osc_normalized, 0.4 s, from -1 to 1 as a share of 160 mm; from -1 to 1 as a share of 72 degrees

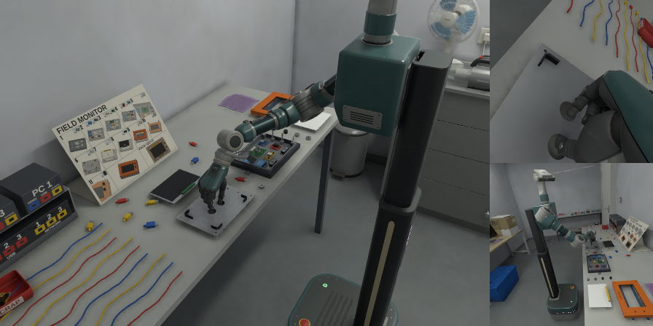R 439 227 827, 0 5 -100, 7 100 5, 15, tips 15 26 124, 15 68 126, 6 43 74, -10 41 66, -21 39 60. Base. Camera -195 1072 1715, 43 -70 -57, -86 -51 -2

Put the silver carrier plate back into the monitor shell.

[0.002, 0.001, -0.030, 0.000, 0.000, 0.000, 0.72, -0.001, 0.007, 0.000, 0.001, -0.006, 0.000, 0.000, 0.000, 0.000, 0.000, 0.000, 0.000, 0.000, 0.000, 0.000, 0.000, 0.000, 0.000]
